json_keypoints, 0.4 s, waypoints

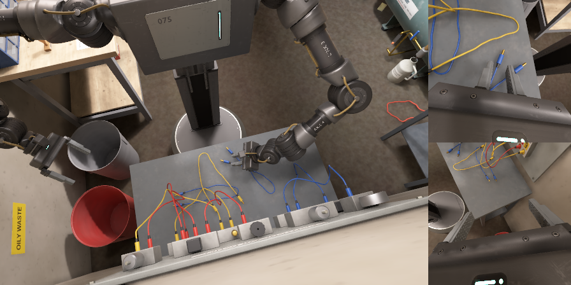R 343 -461 290, 45 58 -68, 89 -29 35, 110. L 384 72 51, -20 -61 -77, -95 31 0, 26. Base. Camera 649 -33 1078, -33 4 -94, 22 97 -4
{"right": {"points": [288.5, -531.2, 371.6, 284.7, -442.4, 268.0, 400.7, -480.3, 312.9]}, "left": {"points": [407.5, 145.5, 142.8, 361.5, 79.3, 50.9, 405.7, 65.1, 50.8]}, "base": [0.0, 0.0, 0.000]}

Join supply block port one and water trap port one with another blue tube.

{"right": {"points": [288.7, -531.4, 371.4, 284.9, -442.5, 267.9, 400.9, -480.4, 312.8]}, "left": {"points": [395.8, 120.6, 110.6, 351.5, 53.3, 18.7, 396.0, 40.2, 18.5]}, "base": [-0.1, 0.0, 0.000]}
